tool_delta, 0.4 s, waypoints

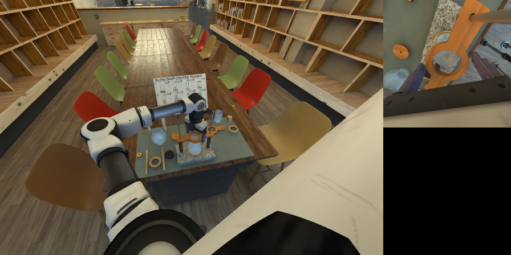R 21 564 480, 0 100 0, 77 0 -64, 95. Base. Head -32 46. Camera 1464, 0 72 69, 100 0 0

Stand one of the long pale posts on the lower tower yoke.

R505474471500501494460
